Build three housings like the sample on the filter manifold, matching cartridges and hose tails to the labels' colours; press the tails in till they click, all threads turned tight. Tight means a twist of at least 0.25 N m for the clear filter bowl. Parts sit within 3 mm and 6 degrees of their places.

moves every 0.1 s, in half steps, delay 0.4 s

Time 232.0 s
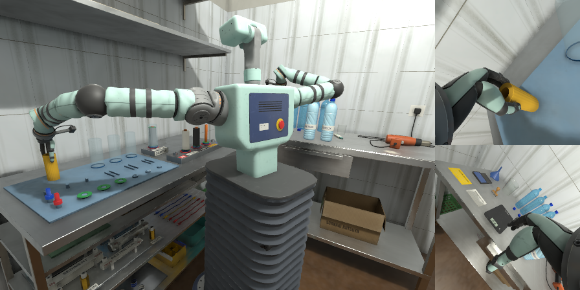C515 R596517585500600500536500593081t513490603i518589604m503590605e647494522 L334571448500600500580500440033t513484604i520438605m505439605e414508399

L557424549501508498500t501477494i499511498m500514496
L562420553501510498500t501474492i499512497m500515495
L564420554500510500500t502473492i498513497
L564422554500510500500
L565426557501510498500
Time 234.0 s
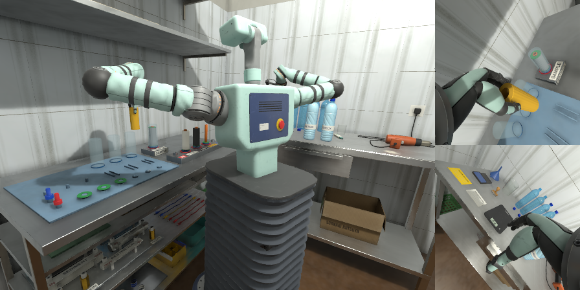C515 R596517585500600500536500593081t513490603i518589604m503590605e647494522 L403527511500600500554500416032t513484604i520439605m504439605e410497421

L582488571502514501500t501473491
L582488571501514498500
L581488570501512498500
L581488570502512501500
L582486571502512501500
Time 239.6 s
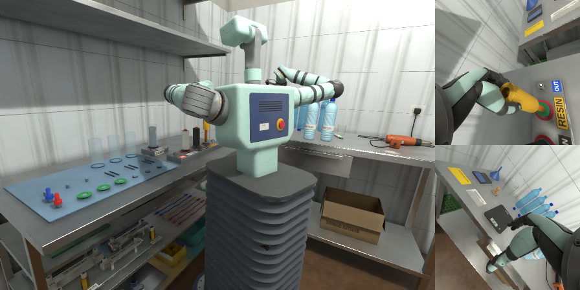C515 R596518586500600500536500593081t513490603i518589604m503590605e647494522 L483543586501600500515500401033t514484604i520439606m506439605e449507497

L500540496
L499526497
L499510497
hold
hold
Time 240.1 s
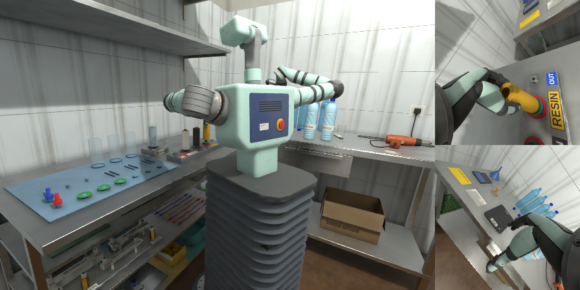C515 R596517586500600500536500593081t513490603i518589604m503590605e647494521 L483559585502600500515500401033t514484604i520439606m506439605e449516497

hold
Lt500490498i499504499m500506498
L499498497500502500500t501500500i500501500m500501500
Lt500501500i500499500m500499500
Lt500501500i500498500m500498500
Lt500501500i500497500m500497500
Lt500502500i500497500m500497500
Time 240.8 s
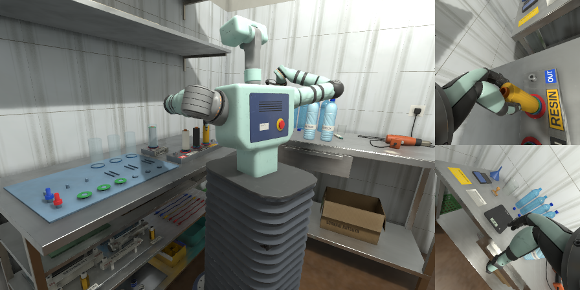C515 R596517586500600500536500593081t513490603i518589604m503590605e647494521 L483561585501600500514500401035t514485604i520438605m506439605e449517497

Lt499507500i500492500m500492500
L502494496502498501500
L502482496t499504500
L500468496
L499452497
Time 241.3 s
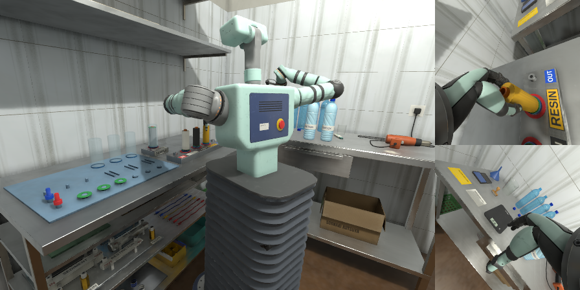C515 R596517586500600500536500593081t513490603i518589604m503590605e647494521 L483561585502600500514500401043t514489604i520433606m506434605e449517497

L499442497
L500444496
L500452496
L499470497
hold
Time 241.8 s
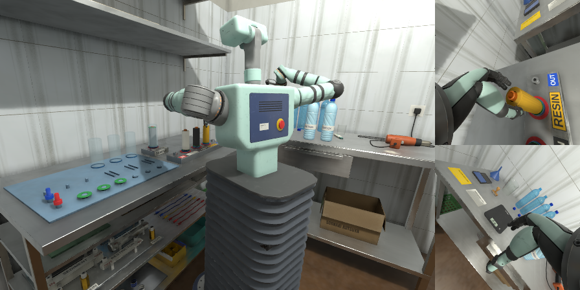C515 R596517586500600500536500593081t513490603i518589604m503590605e647494521 L483552585501600501515501401052t513493604i520428606m506429605e448512497

hold
hold
B501497504
B504489516
B508478533
B511468548
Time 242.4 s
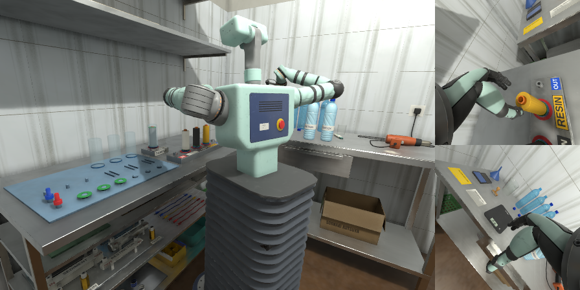C515 R596518586500600500536500593081t513490603i518589604m503590605e647494522 L483546585501600501515501401052t513493604i520428606m506429605e449509497

B514461558
B516457564
B517457565
B515460561
B512467551
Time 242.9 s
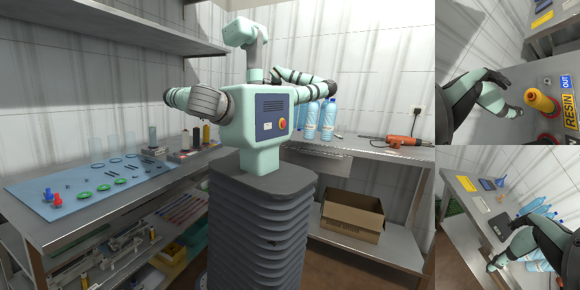C515 R586517600500600500525500597081t513490603i518589604m503590605e643494548 L474546587501600501526501403052t513493604i520428606m506429605e451509496

B509476537
B505486520
hold
hold
hold
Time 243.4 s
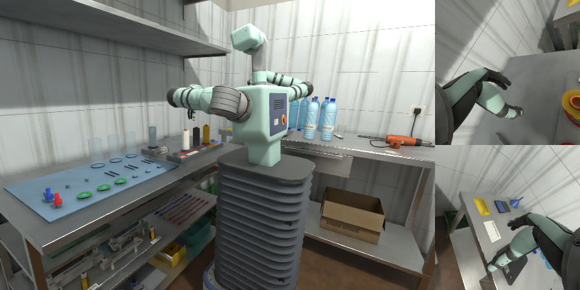C515 R563518628500600500504500600081t513490603i518589604m503590605e631494586 L457546591501600501547500411052t513493604i520428606m506429605e453509495

hold
hold
hold
hold
hold
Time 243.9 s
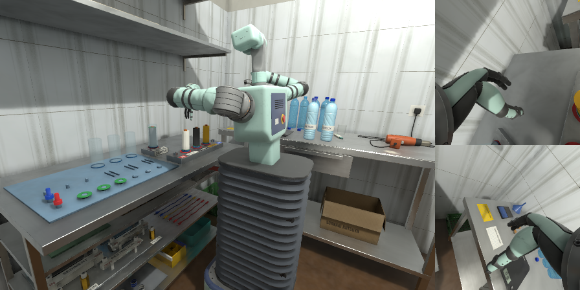C515 R561517629500600500501500600081t513490603i518589604m503590605e631494588 L455545590501600501548501412052t513493604i520428606m506429605e454509495

hold
hold
L493500477500498500500
L483504453500496500500
L475506428500492500500
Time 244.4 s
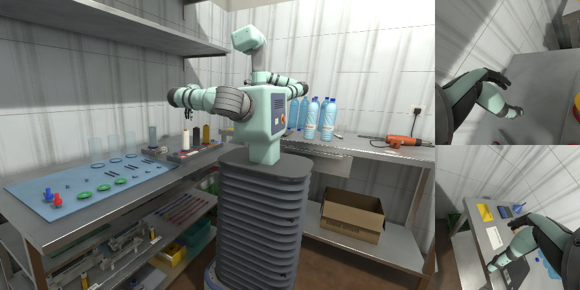C515 R561517630500600500501500600081t513490603i518589604m503590605e631494588 L455546591501600501548501412052t513493604i520428606m506429605e454509496

L467510407500490500500
L464510397498490499500
L463512394498490499500
L463512394498488499500
L463512396498488499500
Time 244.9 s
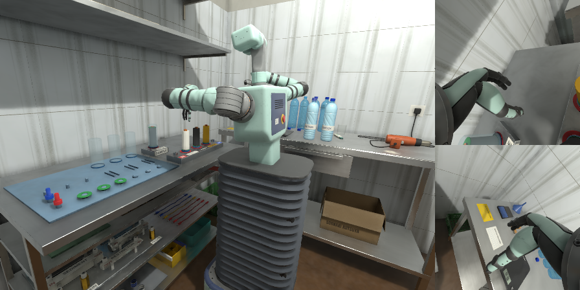C515 R561518630500600500501500600081t513490603i518589604m503590605e631494588 L451547579500600502552501415052t513493604i520428606m506429605e444510483

L463512396498490499500
L463512396498490499500
L462512394498488499500
L462512394498488499500
L463512396498490499500
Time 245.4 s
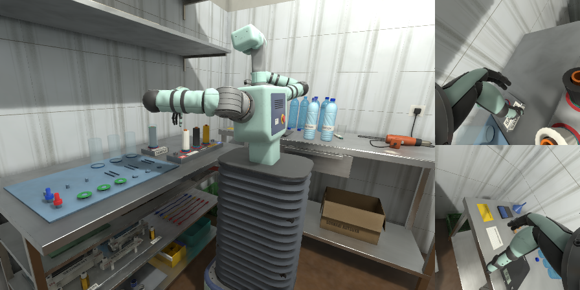C515 R561517630500600500501500600081t513490603i518589604m503590605e631494588 L441551551500600502561501420052t513493604i520428606m506429605e435512456

L463514396498490499500
L463518396497488501500
L462520398497488501500
L464524399498490499500
L464524399498490499500
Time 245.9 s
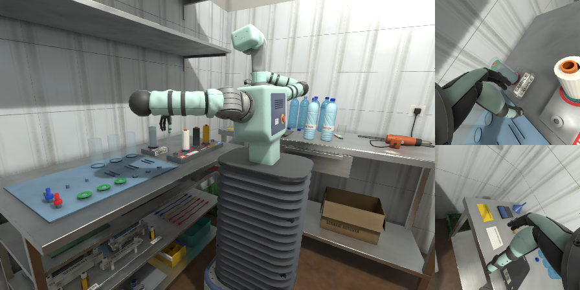C515 R561517630500600500501500600081t513490603i518589604m503590605e631494588 L430555523500600502568501427052t513493604i520428606m506429605e436512428

L464524399500490500500
L463526401500490500500
L465526401498488499500
L465526401497488501500
L464526399499490502500
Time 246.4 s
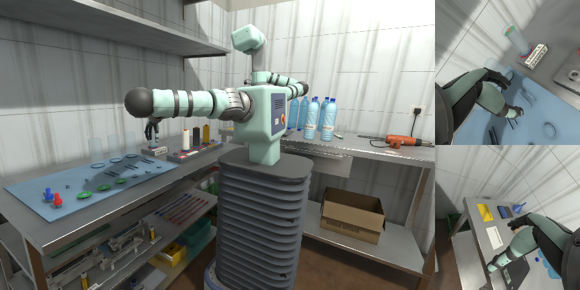C515 R561517630500600500501500600081t513490603i518589604m503590605e631494588 L420562495500600501575500434052t513493604i520428606m506429605e447508403

L464524399500490500500
L465524401500488500500
L465526401497488501500
L464526399497490501500
L465526401500490500500
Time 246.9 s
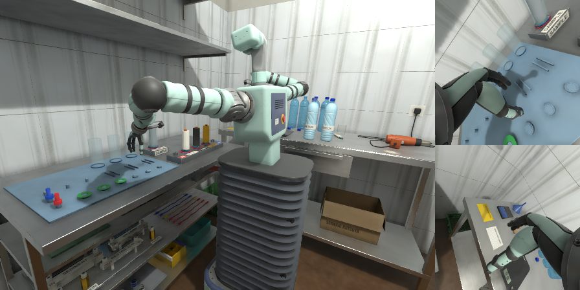C515 R561517630500600500501500600081t513490603i518589604m503590605e631494588 L410570468500600501582500442052t513493604i520428606m506429605e459500390

L467526407500490500500
L470528415499490502500
L479530438499492502500
L488526467
L496514485498498499500
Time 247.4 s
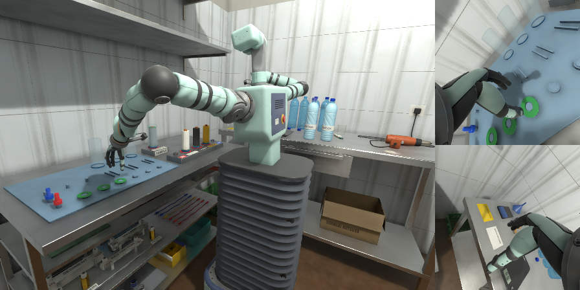C515 R561517630500600500501500600081t513490603i518589604m503590605e631494588 L400578441500600501587500451052t513493604i520428606m506429605e465496385

hold
hold
hold
hold
hold
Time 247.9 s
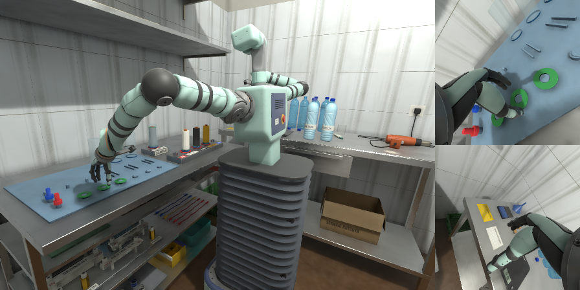C515 R561517630500600500501500600081t513490603i518589604m503590605e631494588 L395585429500600500589500455052t513493604i520428606m506429605e465498385

L503496503
hold
hold
hold
hold
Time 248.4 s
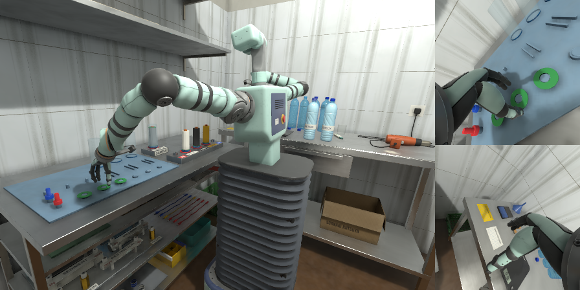C515 R561517630500600500501500600081t513490603i518589604m503590605e631494588 L395585430500600500589500455052t513493604i520428606m506429605e465498385

hold
Le505512493
hold
L503498499e508514491
Le509520489
Le510528487
Le513528486
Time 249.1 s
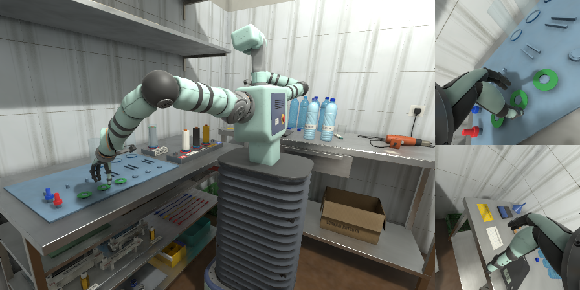C515 R561517630500600500501500600081t513490603i518589604m503590605e631494588 L395585430501600500589499455052t513493604i520428606m506429605e465499384

Le513538486
Le521552483
Le524566480
Le527576483
Le522562490
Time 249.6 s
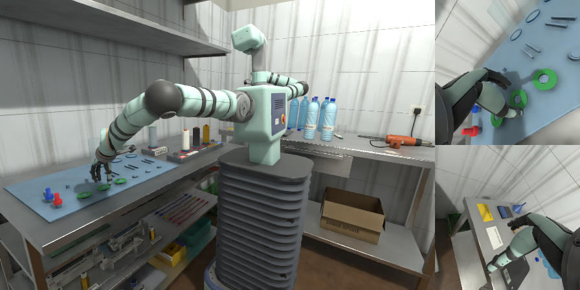C515 R561517630500600500501500600081t513490603i518589604m503590605e631494588 L395585430501600500589499455052t513493604i520428606m506429605e468507381

hold
hold
L502496501
hold
L503498499t500499500i500501500m500501500
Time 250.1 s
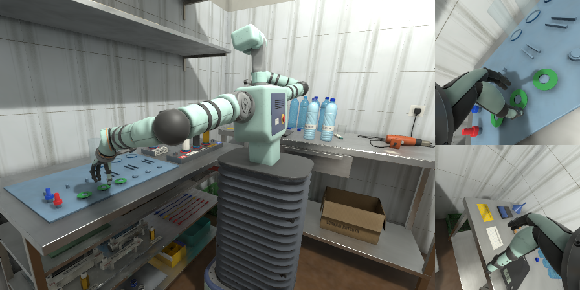C515 R561517630500600500501500600081t513490603i518589604m503590605e631494588 L395585430500600500589500455052t513493604i520428606m506429605e473522378

L503508499
L503518499
L503520499
L502516501
L502508501
hold
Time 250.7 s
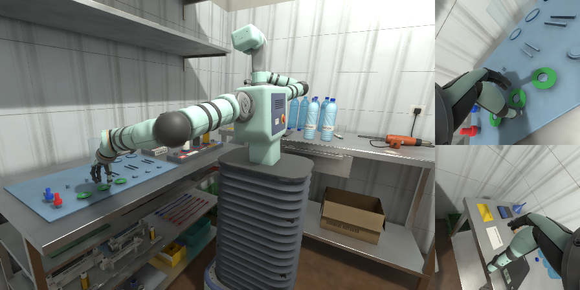C515 R561517630500600500501500600081t513490603i518589604m503590605e631494588 L396587430500600500589500455051t513492604i520429606m506429605e474524378

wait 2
Lt500495500i500505500m500505500
hold
Lt500495500m500505500
Lt500496500i500505500m500505500
Lt500496500
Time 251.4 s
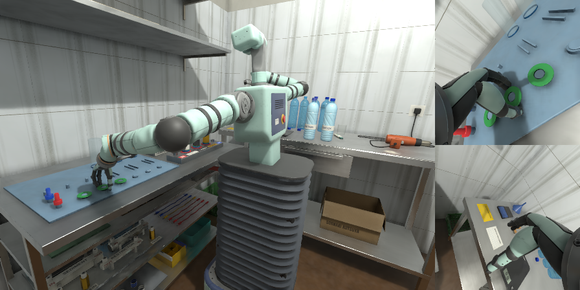C515 R561517630500600500501500600081t513490603i518589604m503590605e631494588 L396590430500600500589500455050t513492604i520429606m506430605e474526378

Lt500498500i500501500m500501500
Lt500496499m500501499
Lt500494499i500502499m500503499
hold
Lt500496500
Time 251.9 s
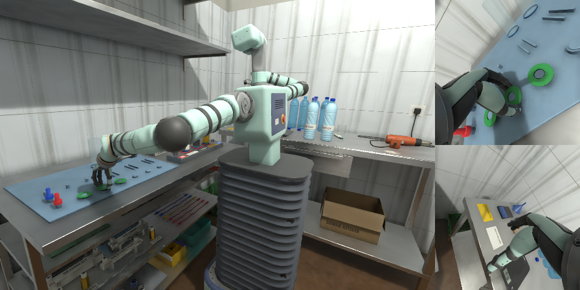C515 R561517630500600500501500600081t513490603i518589604m503590605e631494588 L396590430500600500589500455040t513488605i520436606m506436606e474526378

hold
L501492498
L503482499
L502472501
L501466503
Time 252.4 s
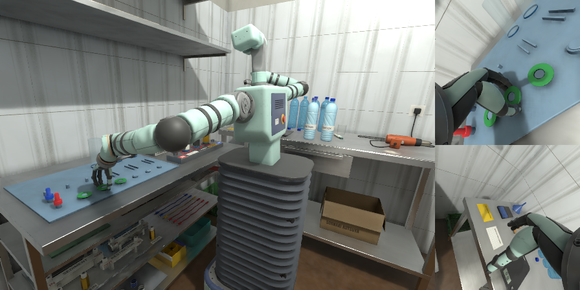C515 R561517630500600500501500600081t513490603i518589604m503590605e631494588 L396590430500600500589500455039t513487604i520436605m506435605e474526378

L508464512500502500500
L515462531500504500500e498482499
L525460552500508500500
L533458574500510500500
L538460587500512500500
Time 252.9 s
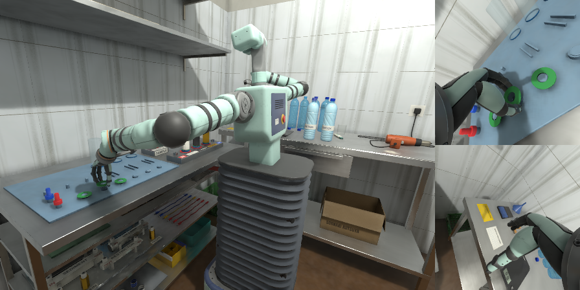C515 R561517630500600500501500600081t513490603i518589604m503590605e631494588 L396584430500600500589500455039t513487605i520436605m506436605e473521377

L539460589502512501500
L541460590503512499500
L543460591501512498500
L544460589501512498500
L545460587503512499500
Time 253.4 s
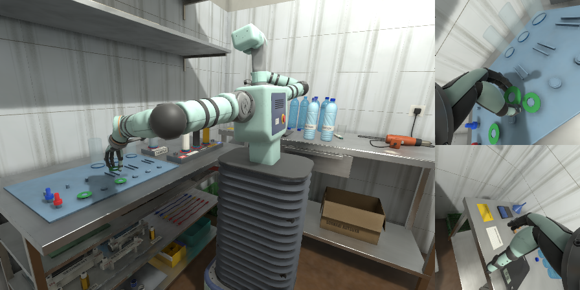C515 R561517630500600500501500600081t513490603i518589604m503590605e631493588 L403574449500600499585500447039t513487605i520436605m506436605e469518380

L545460587502512501500
L546462588500512500500e452530555
L548462589501512498500e450528565
L549462587501512498500e451522572
L550462585502512501500
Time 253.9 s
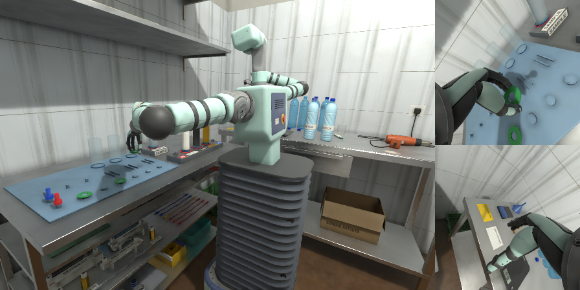C515 R561517630500600500501500600081t513490603i518589604m503590605e631493588 L415564473500600500579500438039t513487605i520436605m506436605e457522391

L554464585502512501500
L555466583501512498500
L555466583501512498500
L555466583502512501500
L556466581502512501500t501495499i499501500
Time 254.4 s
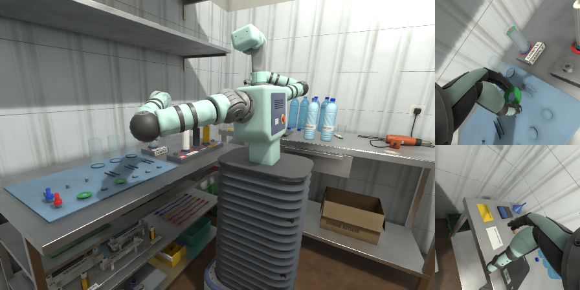C515 R561517630500600500501500600081t513490603i518589604m503590605e631494588 L428555498500600500571500430039t513487605i520436605m506436605e444527411

L559466580501512498500e483486599
L559464580501512498500e488484602
L557468575503512499500e496482594
L552476566502512501500e503486582
L540486553502508501500e507494564
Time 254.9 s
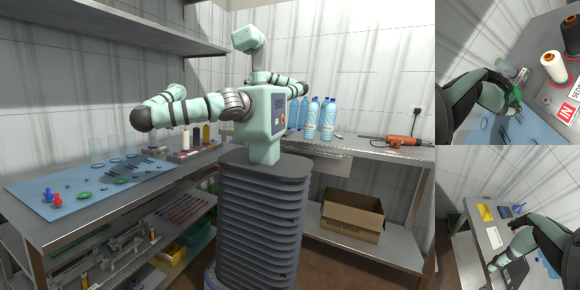C515 R561517630500600500501500600081t513490603i518589604m503590605e631494588 L443546521499600499563500422039t513487604i520436605m506436605e436523438

L526500531503506499500
L514508513
L504504502
hold
L501498498500500500500
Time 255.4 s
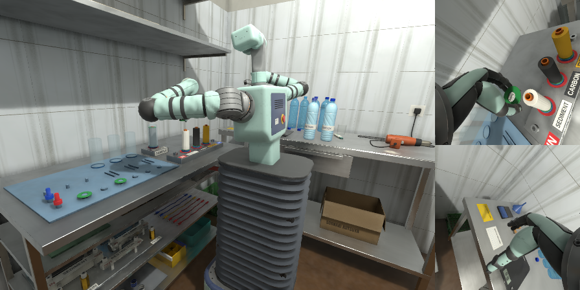C515 R561518630500600500501500600081t513490603i518589604m503590605e631494588 L456541540500600500556500417039t514487604i520436605m506436605e436520457

hold
L502502496501500498500
L498512495505500493500
L496522494507500488500
L494528493508500486500
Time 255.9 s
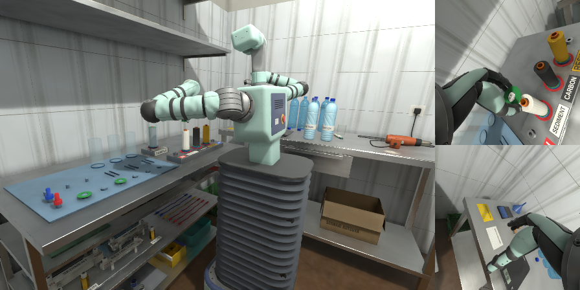C515 R561517630500600500501500600081t513490603i518589604m503590605e631494588 L457542541500600500555500416039t514487604i520436605m506436605e436521458

L494530493506500485500
L496526494508500486500t499496500i500502500
L500522496507500490500
L500518496
L501512498501500498500
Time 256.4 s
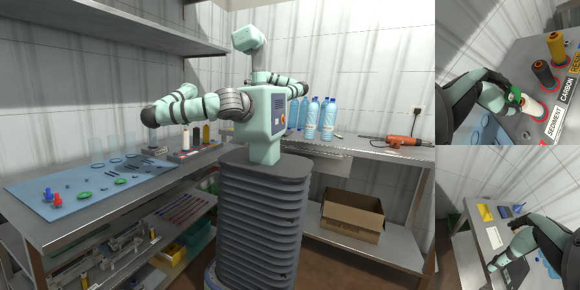C515 R561517630500600500501500600081t513490603i518589604m503590605e631494588 L456548541509599505555499416039t514487604i520436605m506436605e437530453

L504504500
L506498501
hold
L503498499496500505500
L504500500488500517500
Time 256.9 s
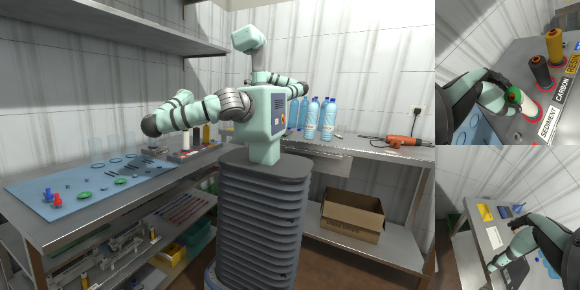C515 R561517630500600500501500600081t513490603i518589604m503590605e631494588 L456553541516598508554498416039t513487604i520436605m506436605e439535451

L504502500485500524500e498480534
L504500500485500524500
L501500498490500518500
L502498496496500509500
hold
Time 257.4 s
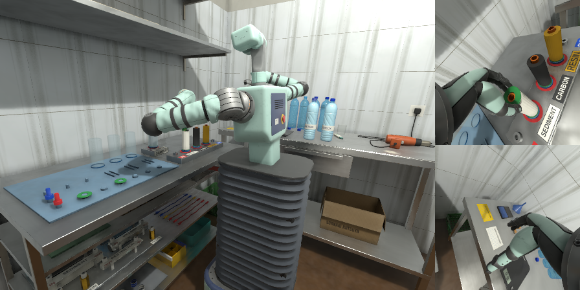C515 R561517630500600500501500600081t513490603i518589604m503590605e631494588 L457554541508600503555498416039t513487604i520436605m506436605e438532455

hold
L499498497
Lt500497500i500501500m500502500
L501496498500502500500t500499500i500501500m500501500
Lt500501500i500499500m500499500
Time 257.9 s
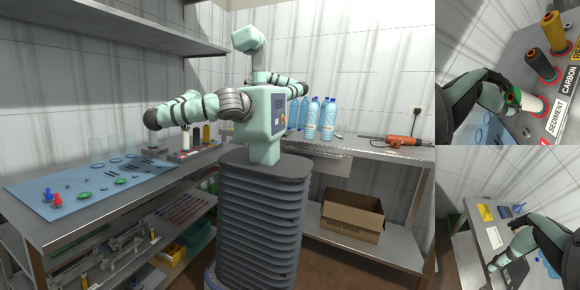C515 R561517630500600500501500600081t513490603i518589604m503590605e631494588 L457554541497600496555499416039t513487604i520436605m506436605e438529458

Lt500502500i500498500m500498500
L502498496t500502500i500497500m500497500
Lt500503500i500497500m500497500
L501490498t500504500i500494500m500495500
L501474498
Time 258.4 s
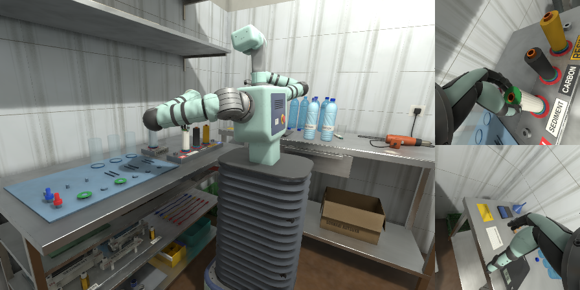C515 R561517630500600500501500600081t513490603i518589604m503590605e631494588 L457554541497600496554498416041t512488604i520436605m506435606e438529458

L499466493
L492472483500498500500
L481484470500494500500
L465498450501492498500
L453510433501488498500e496516424
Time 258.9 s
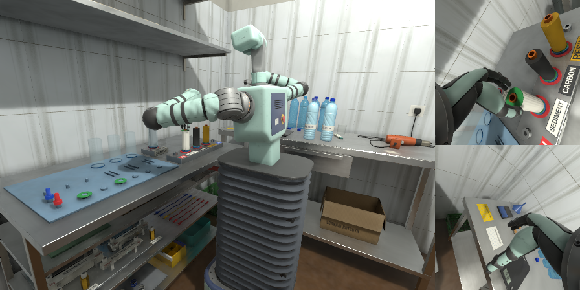C515 R561517630500600500501500600081t513490603i518589604m503590605e631494588 L457551541497600496554499416051t512492604i520429605m506429606e437526458

L445518421502486501500
L443522416502486501500
L446526415500486500500
L447526416500486500500
L447526416500486500500e528512405
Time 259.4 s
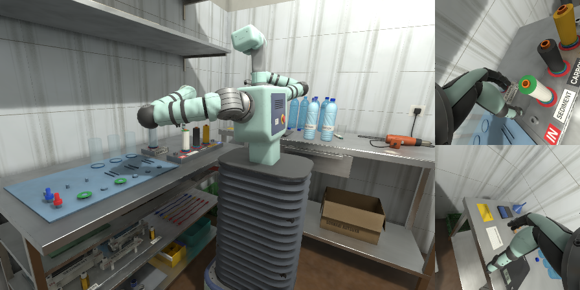C515 R561517630500600500501500600081t513490603i518589604m503590605e631494588 L448550529498600497560499420052t512493604i520429605m506429606e436527442

L448528414500486500500
L448528414500486500500
L451528413500488500500
L455528413500488500500
L458528412500486500500
